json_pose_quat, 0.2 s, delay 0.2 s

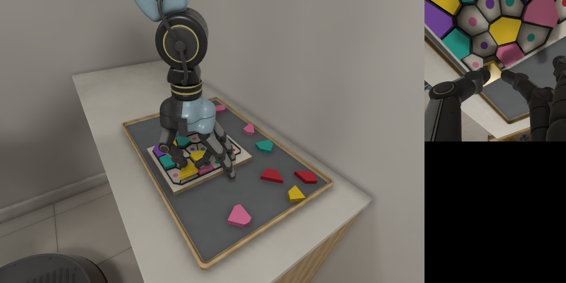R 646 -76 75, 0 0 -100, 85 -52 0, 17, tips 0 -20 176, 30 99 175, 0 20 178, -30 99 175. Camera 509 -448 444, 37 70 -62, 89 -45 2
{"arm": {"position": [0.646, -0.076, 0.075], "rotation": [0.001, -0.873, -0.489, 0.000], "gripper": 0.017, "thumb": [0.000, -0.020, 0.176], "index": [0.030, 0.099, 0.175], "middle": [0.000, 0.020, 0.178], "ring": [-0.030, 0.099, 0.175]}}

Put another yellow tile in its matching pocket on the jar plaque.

{"arm": {"position": [0.648, -0.072, 0.070], "rotation": [0.001, -0.873, -0.488, 0.000], "gripper": 0.002, "thumb": [0.000, -0.009, 0.172], "middle": [0.000, 0.002, 0.172], "ring": [-0.030, 0.098, 0.175]}}
